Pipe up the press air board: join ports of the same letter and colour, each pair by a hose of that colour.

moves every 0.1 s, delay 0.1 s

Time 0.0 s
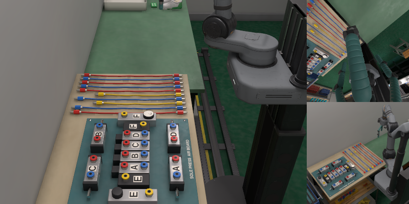C536 R509632601500600500500500600128e558569571

hold
B500503500
B500510500
B500520500
B500530500
B500539500
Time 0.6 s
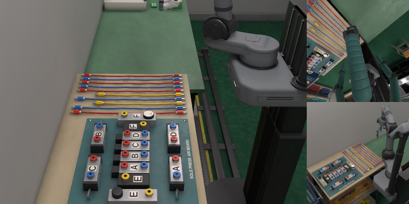C536 R509632596500600500500500600128e558569567

B500546500
B500553499
B500559499
B500564500
B500567500
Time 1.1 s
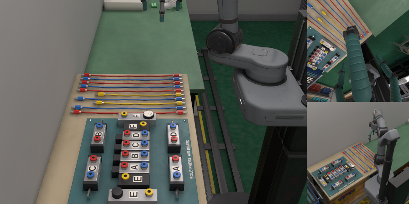C536 R509632568500600500500500600128e558569540

B500568500
B499568500
B499566500
B500563499
B500559499
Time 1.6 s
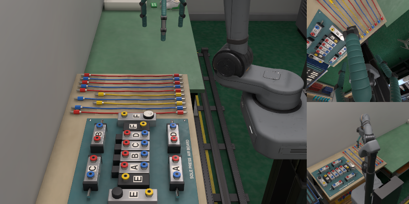C536 R510631531500600500500500600128e558569503

B500554500
B500547500
B500539500
B500530500
B500521500
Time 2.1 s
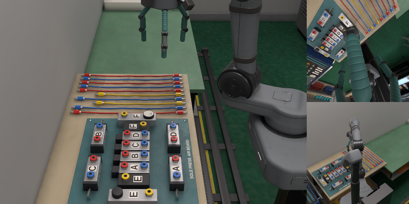C536 R509631503500600500500500600128e558569473

B500511500
hold
hold
hold
hold
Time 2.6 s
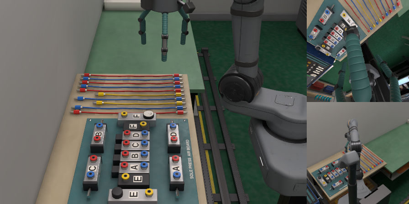C536 R509632501500600500500500600128e558569470

hold
hold
hold
hold
R492503504499505500460
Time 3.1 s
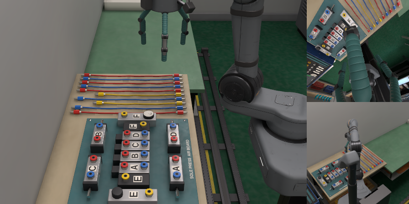C536 R509632501500600500500500600128e558569470

R484507509498512500460
R475516516495518501460
R469524521491522502460
R468531523489524504460
R469535522488524506460
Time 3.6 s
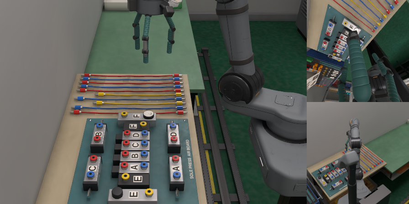C536 R496642509497599488533512593099e545573482

R471536521487523507460
R471536521487523509460
R471537522488523510460
R472538522490523511460
R472538521491523512465
